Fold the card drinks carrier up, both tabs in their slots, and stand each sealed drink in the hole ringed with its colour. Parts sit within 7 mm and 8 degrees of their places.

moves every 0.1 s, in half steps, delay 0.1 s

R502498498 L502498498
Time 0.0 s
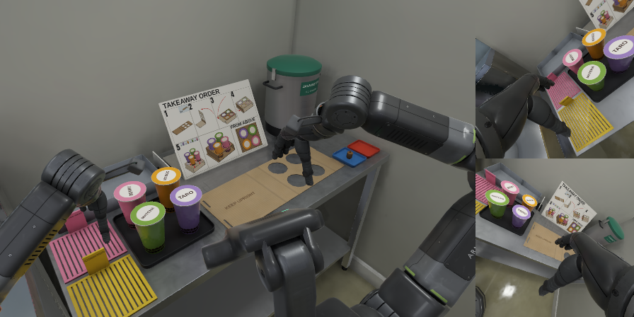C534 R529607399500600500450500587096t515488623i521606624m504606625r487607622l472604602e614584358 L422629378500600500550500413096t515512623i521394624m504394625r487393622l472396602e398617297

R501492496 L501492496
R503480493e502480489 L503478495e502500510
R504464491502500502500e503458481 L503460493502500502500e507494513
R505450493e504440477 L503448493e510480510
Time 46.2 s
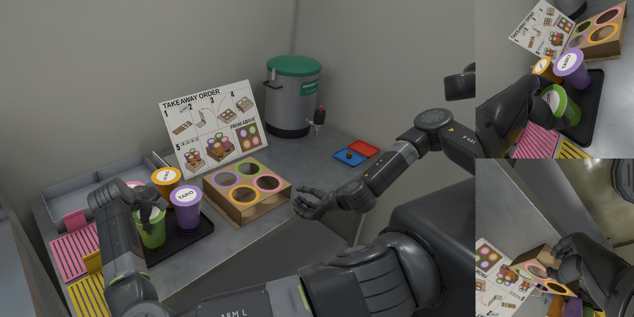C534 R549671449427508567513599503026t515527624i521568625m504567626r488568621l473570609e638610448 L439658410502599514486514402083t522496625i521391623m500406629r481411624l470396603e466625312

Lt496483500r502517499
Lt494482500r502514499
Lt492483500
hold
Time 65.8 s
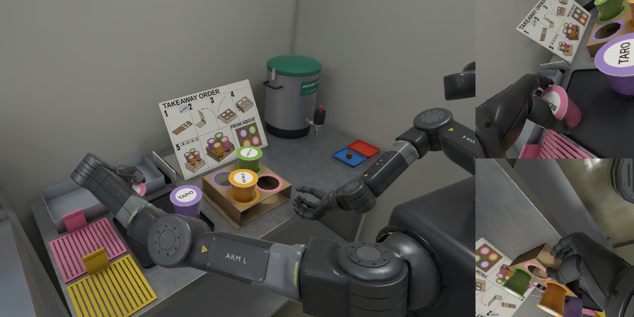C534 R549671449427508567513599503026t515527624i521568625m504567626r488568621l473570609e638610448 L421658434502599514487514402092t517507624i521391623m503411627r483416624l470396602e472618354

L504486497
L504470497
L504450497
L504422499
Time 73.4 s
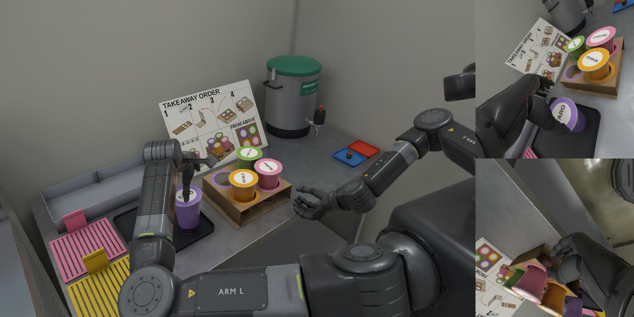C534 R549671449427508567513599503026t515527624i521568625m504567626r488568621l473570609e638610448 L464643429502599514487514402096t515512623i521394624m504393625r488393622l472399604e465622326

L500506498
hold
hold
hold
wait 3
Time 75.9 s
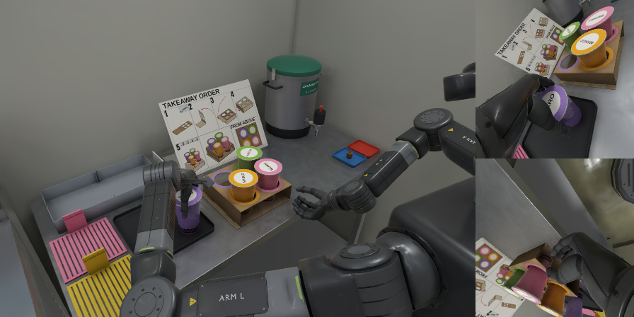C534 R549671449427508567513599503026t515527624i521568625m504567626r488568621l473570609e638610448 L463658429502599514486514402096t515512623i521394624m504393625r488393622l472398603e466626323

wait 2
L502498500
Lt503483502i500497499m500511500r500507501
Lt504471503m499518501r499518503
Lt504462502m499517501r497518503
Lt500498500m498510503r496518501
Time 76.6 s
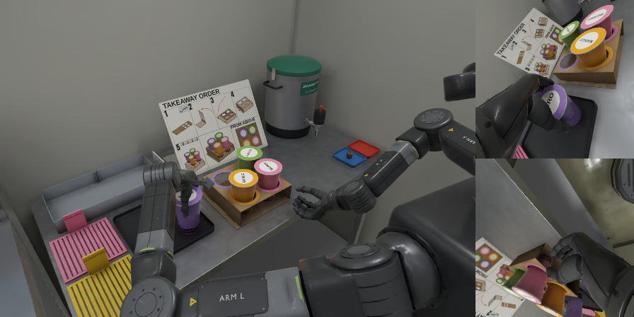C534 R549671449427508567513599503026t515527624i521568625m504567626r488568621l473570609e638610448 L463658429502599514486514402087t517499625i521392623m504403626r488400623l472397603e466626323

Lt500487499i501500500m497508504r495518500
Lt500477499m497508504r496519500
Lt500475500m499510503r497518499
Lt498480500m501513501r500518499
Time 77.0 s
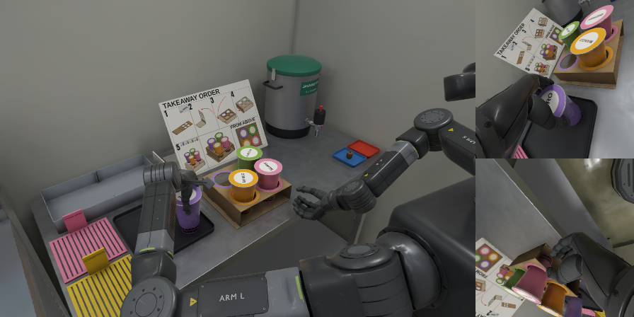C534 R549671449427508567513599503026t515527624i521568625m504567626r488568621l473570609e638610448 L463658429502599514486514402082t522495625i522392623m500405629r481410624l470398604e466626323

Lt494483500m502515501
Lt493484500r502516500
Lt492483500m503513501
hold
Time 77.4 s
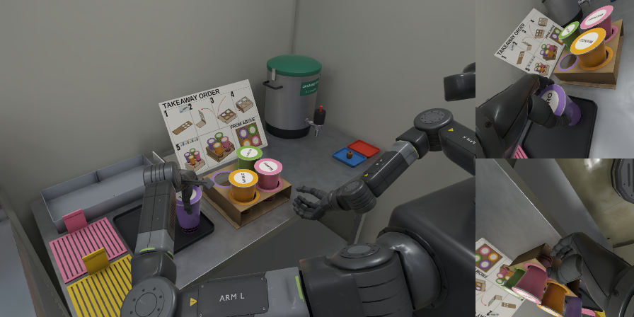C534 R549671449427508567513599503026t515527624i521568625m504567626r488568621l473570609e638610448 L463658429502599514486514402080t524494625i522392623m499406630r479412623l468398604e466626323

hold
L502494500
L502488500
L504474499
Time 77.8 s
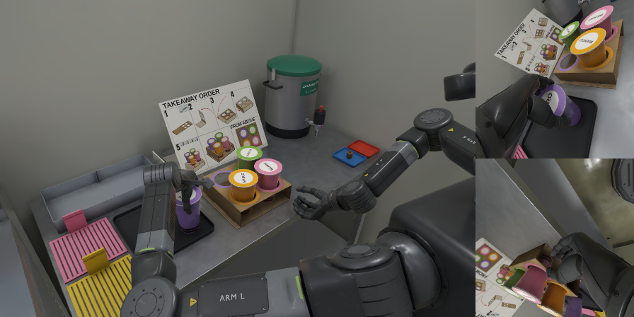C534 R549671449427508567513599503026t515527624i521568625m504567626r488568621l473570609e638610448 L463658429502599514486514402081t523495625i522392623m500406630r479412623l468398604e466626323

L504456499
L504434501
L507420503
L515424515500500500500
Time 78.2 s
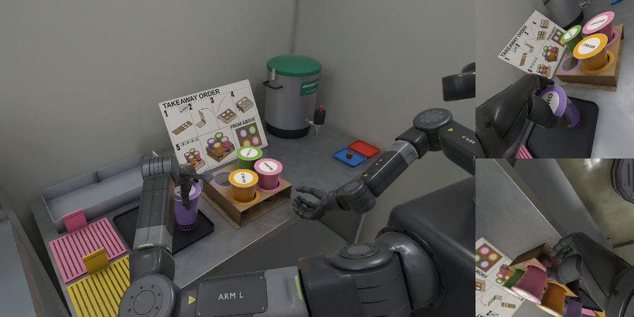C534 R549671449427508567513599503026t515527624i521568625m504567626r488568621l473570609e638610448 L463652429502599514486514402081t523495625i522392623m500406630r479412624l468398604e466624324

L527436534
L541454557502500498500
L553468576e512496577
L561484586e518498586
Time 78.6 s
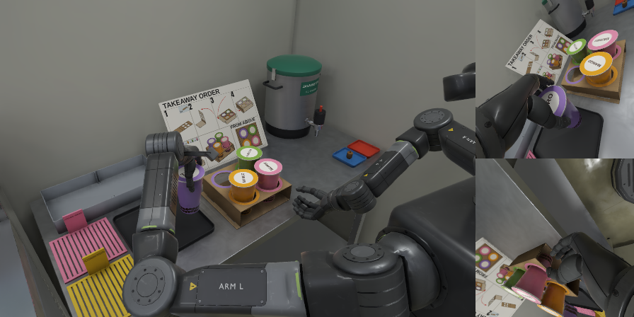C534 R549671449427508567513599503026t515527624i521568625m504567626r488568621l473570609e638610448 L467640435503599514486514402081t522495625i522392623m500406630r479412624l468398604e466622333

L564490590e525500589
L563496588e531502588
L563494586502500500500e534498583
L558496581e537496579
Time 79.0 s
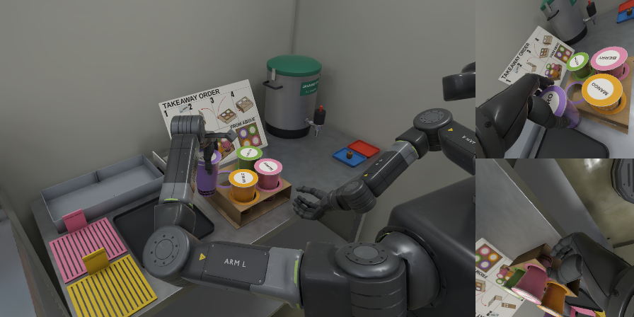C534 R549671449427508567513599503026t515527624i521568625m504567626r488568621l473570609e638610448 L479639453504599514486514402081t523495625i522392623m500406630r479412624l468398604e471622350

L552496572e537496568
L539496554e530496551
L529496537e523496534
L515494517e512498518
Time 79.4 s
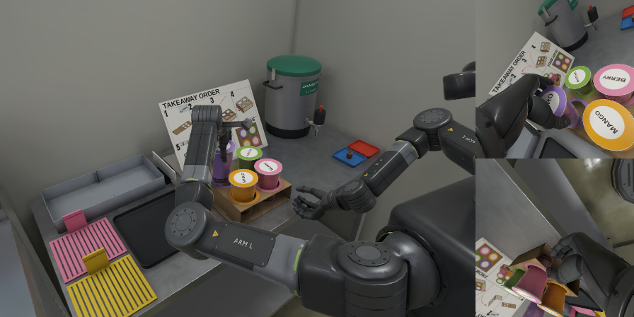C534 R549671449427508567513599503026t515527624i521568625m504567626r488568621l473570609e638610448 L489639468504599514486515402081t522495625i522392623m500406630r479412624l468398604e478621364

Le505498507
hold
hold
hold
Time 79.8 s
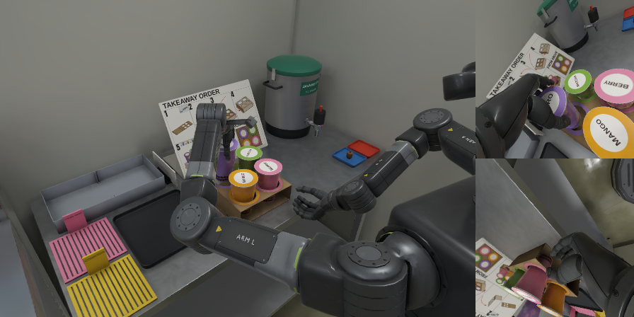C534 R549671449427508567513599503026t515527624i521568625m504567626r488568621l473570609e638610448 L490639470504599514486515402081t522495625i522392623m500406630r479412624l468398604e479621366

L504514499504500499500
L504538499506500497500
L504564497
L502570498
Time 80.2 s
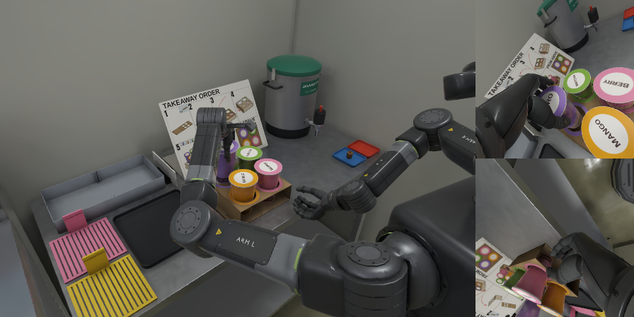C534 R549671449427508567513599503026t515527624i521568625m504567626r488568621l473570609e638610448 L491643470505599516486517402081t522495625i522392623m500406630r479412624l468398604e479624365

L502560498
L502542498
L504524499
L504516499
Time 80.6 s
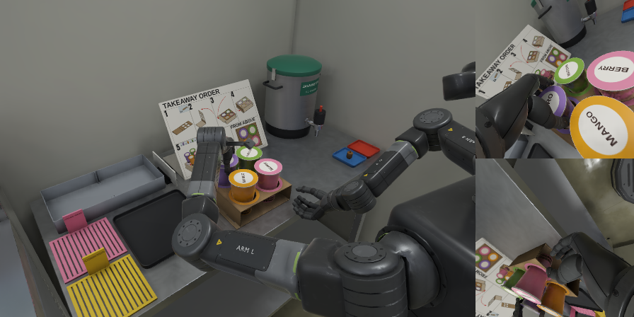C534 R549671449427508567513599503026t515527624i521568625m504567626r488568621l473570609e638610448 L490656470506598517486517402081t522495625i522392623m500406630r479412624l468398604e480630363

hold
L502500498
hold
hold
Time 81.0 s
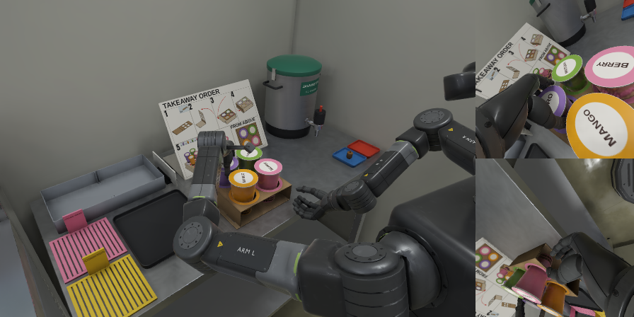C534 R549671449427508567513599503026t515527624i521568625m504567626r488568621l473570609e638610448 L490658470506598517487518402081t522495625i522392623m500406630r479412624l468398604e480631363

Lt497491501m501506501r501508500l502499499
Lt501500500i500499500m500501500r500501500l500499500
Lt500501500i500499500m500501500r500499500
L500498498t500501500i500501500m500501500r500498500l501498499
Lt499501500i500501500r499498500l501498499
L498494500t499501500r499498500l501498499
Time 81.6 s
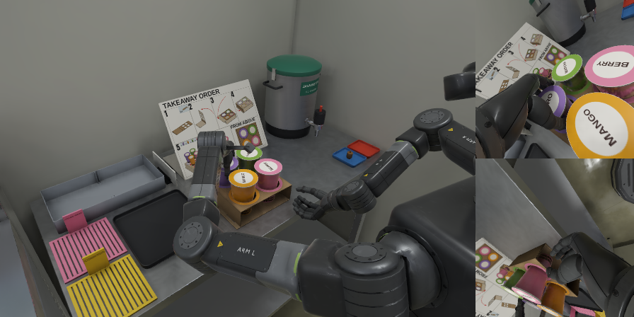C534 R549671449427508567513599503026t515527624i521568625m504567626r488568621l473570609e638610448 L490658470506598517486517402085t523499625i522394624m499404630r479409623l467398604e480631363

L500478500t496510499m502497498r501488500l502498499
L502458498t494514497i499498499m503492496r503489499
L505430493t492515496m503489495r506490499e490466502
L509414482t495507498i500497499m504490495r505494498l503500500
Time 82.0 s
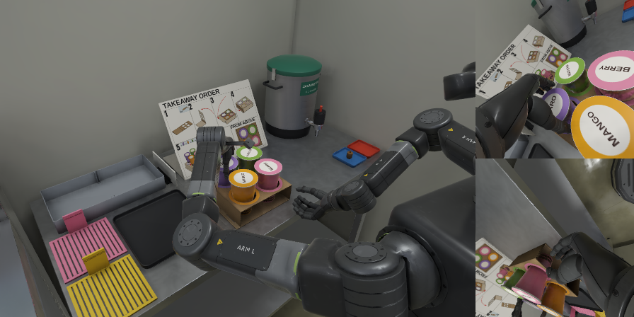C534 R549671449427508567513599503026t515527624i521568625m504567626r488568621l473570609e638610448 L490653470506598517486517402096t518510623i521397625m501399628r481398623l468396602e480630363

L520420454t498501500i500497499m502495498r505496499l504500500
L535440426t500497501m501499500
L542454407
L543460402t500499501
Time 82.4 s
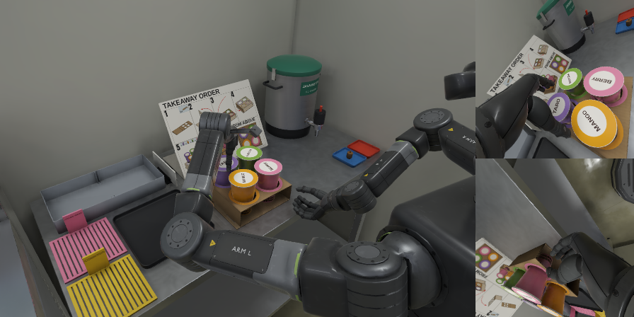C534 R549671449427508567513599503026t515527624i521568625m504567626r488568621l473570609e638610448 L494639460505598517487518403096t515513622i521395625m504393625r487394622l472396602e475624358

L542466401
L544464400500500498500
L544466406e476482439
L539468415
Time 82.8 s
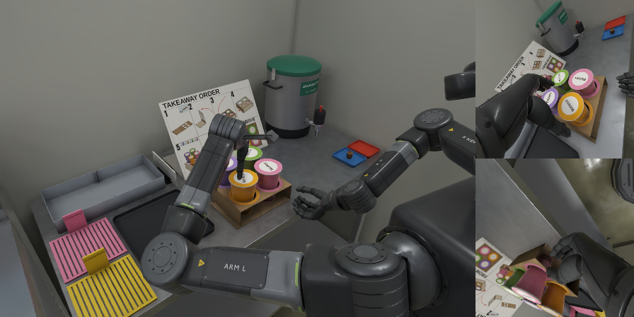C534 R549671449427508567513599503026t515527624i521568625m504567626r488568621l473570609e638610448 L502632441505598518487519403096t515512623i521395625m504393625r487394622l472396602e469624345

L531476435
L522484455
L512492477
hold
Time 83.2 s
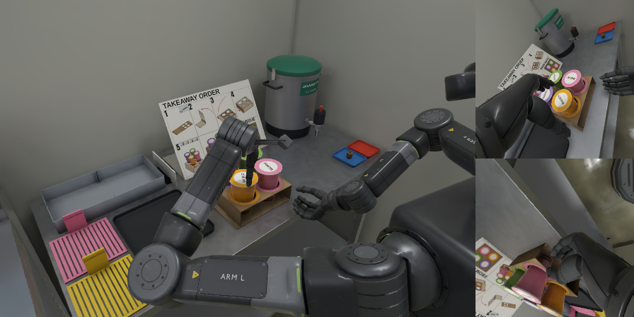C534 R549671449427508567513599503026t515527624i521568625m504567626r488568621l473570609e638610448 L507628429505598518487518403096t515512623i521395625m504393625r487394622l472396602e466620337

hold
hold
hold
hold
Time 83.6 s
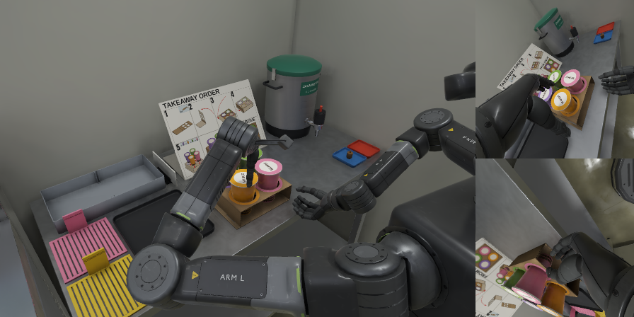C534 R549671449427508567513599503026t515527624i521568625m504567626r488568621l473570609e638610448 L507628429506598517487518402096t515512623i521395625m504393625r487394622l472396602e466620336

hold
hold
hold
hold
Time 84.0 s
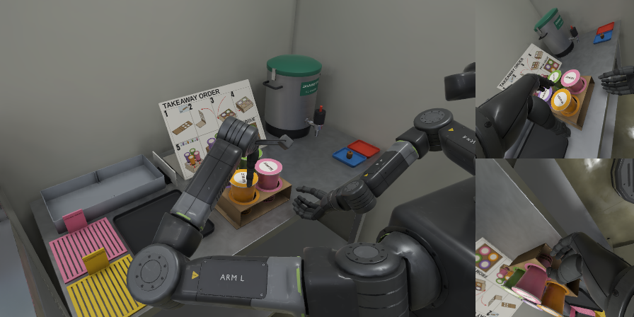C534 R549671449427508567513599503026t515527624i521568625m504567626r488568621l473570609e638610448 L507628429506598517487518402096t515512623i521395625m504393625r487394622l472396602e466620336

hold
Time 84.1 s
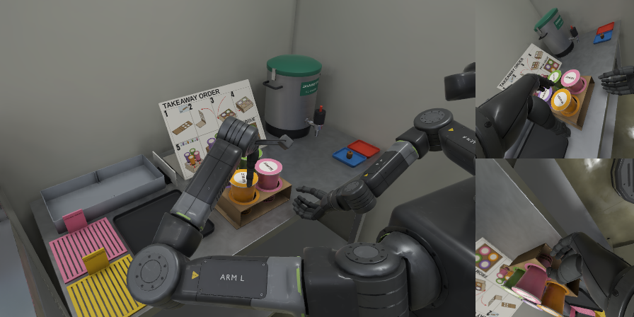C534 R549671449427508567513599503026t515527624i521568625m504567626r488568621l473570609e638610448 L507628429506598517487518402096t515512623i521395625m504393625r487394622l472396602e466620336

hold
hold
hold
hold
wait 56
done
